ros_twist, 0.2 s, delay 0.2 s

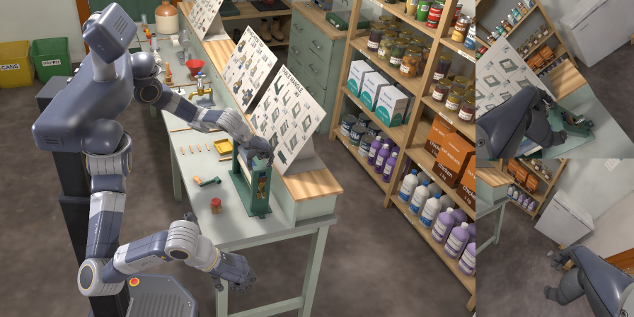R 430 -442 322, 0 0 -100, 97 26 0, 40, tips 15 20 124, 23 74 125, 6 75 125, -10 40 66, -21 39 59. L 495 140 251, 0 0 -100, -92 -39 -1, 36, tips 15 -14 125, 15 -86 125, 7 -44 74, -10 -41 66, -21 -39 59. Base. Camera 462 -1120 1243, -3 79 -61, 100 5 2

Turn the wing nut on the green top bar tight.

right_twist: {linear: {x: -0.001, y: -0.002, z: 0.000}, angular: {x: 0.00, y: 0.00, z: 0.00}}
right_gripper: {position: 0.040}
right_thumb: {thumb_x: 0.000, thumb_y: 0.000, thumb_z: 0.000}
right_index: {index_x: 0.000, index_y: 0.000, index_z: 0.000}
right_middle: {middle_x: 0.000, middle_y: 0.000, middle_z: 0.000}
right_ring: {ring_x: 0.000, ring_y: 0.000, ring_z: 0.000}
right_little: {little_x: 0.000, little_y: 0.000, little_z: 0.000}
left_twist: {linear: {x: -0.017, y: 0.046, z: 0.000}, angular: {x: 0.01, y: 0.01, z: 0.02}}
left_gripper: {position: 0.031}
left_thumb: {thumb_x: 0.000, thumb_y: 0.000, thumb_z: 0.000}
left_index: {index_x: -0.002, index_y: 0.005, index_z: 0.000}
left_middle: {middle_x: 0.000, middle_y: 0.000, middle_z: 0.000}
left_ring: {ring_x: 0.000, ring_y: 0.000, ring_z: 0.000}
left_little: {little_x: 0.000, little_y: 0.000, little_z: 0.000}
cmd_vel: {linear: {x: 0.000, y: 0.000}, angular: {z: 0.00}}
